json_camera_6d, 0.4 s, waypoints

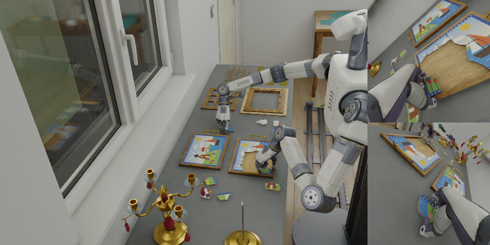R 244 39 2017, 9 84 53, -13 54 -83, 28, tips 16 18 107, 16 77 108, 6 45 63, -10 42 56, -22 42 51. L 387 218 1661, 25 84 48, 95 -12 -29, 32, tips 15 -15 124, 15 -79 126, 6 -44 74, -10 -40 66, -22 -39 59. Base. Camera 1126, -9 -84 -53
{"right": {"position": [0.244, 0.039, 2.017], "rotation": [0.987, -0.005, -0.162, -0.134, 0.535, -0.834], "gripper": 0.028, "thumb": [0.016, 0.018, 0.107], "index": [0.016, 0.077, 0.108], "middle": [0.006, 0.045, 0.063], "ring": [-0.010, 0.042, 0.056], "little": [-0.022, 0.042, 0.051]}, "left": {"position": [0.387, 0.218, 1.661], "rotation": [0.188, -0.530, 0.827, 0.949, -0.119, -0.292], "gripper": 0.032, "thumb": [0.015, -0.015, 0.124], "index": [0.015, -0.079, 0.126], "middle": [0.006, -0.044, 0.074], "ring": [-0.010, -0.040, 0.066], "little": [-0.022, -0.039, 0.059]}, "base": [0.000, 0.000, 0.000]}

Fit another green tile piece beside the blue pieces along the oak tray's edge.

{"right": {"position": [0.245, 0.023, 1.999], "rotation": [0.990, -0.020, -0.140, -0.107, 0.536, -0.837], "gripper": 0.012, "thumb": [0.016, 0.030, 0.103], "index": [0.018, 0.063, 0.104], "middle": [0.006, 0.044, 0.063], "ring": [-0.011, 0.042, 0.057], "little": [-0.021, 0.041, 0.052]}, "left": {"position": [0.385, 0.206, 1.653], "rotation": [0.188, -0.530, 0.827, 0.949, -0.119, -0.293], "gripper": 0.031, "thumb": [0.016, -0.015, 0.124], "index": [0.015, -0.079, 0.126], "middle": [0.006, -0.044, 0.074], "ring": [-0.010, -0.040, 0.066], "little": [-0.021, -0.039, 0.060]}, "base": [0.000, 0.000, 0.000]}
